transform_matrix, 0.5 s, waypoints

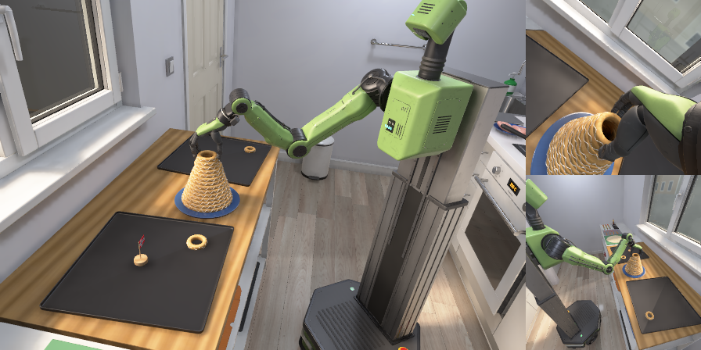R 631 -314 194, 0 0 -100, 87 -49 0, 66, tips 15 6 125, 21 87 125, 4 86 126, -13 81 122. Base. Camera 938 766 758, -38 -78 -49, -91 40 7
matrix: 0.487 0.873 0.004 0.631 0.873 -0.487 -0.001 -0.314 0.001 0.004 -1.000 0.194; gripper: 0.066; thumb: 0.015 0.006 0.125; index: 0.021 0.087 0.125; middle: 0.004 0.086 0.126; ring: -0.013 0.081 0.122
base: 0.000 0.000 0.000

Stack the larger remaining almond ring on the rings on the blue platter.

matrix: 0.488 0.873 0.003 0.631 0.873 -0.488 -0.002 -0.314 -0.001 0.003 -1.000 0.194; gripper: 0.081; thumb: 0.015 -0.001 0.125; index: 0.021 0.095 0.125; middle: 0.004 0.095 0.126; ring: -0.013 0.096 0.122
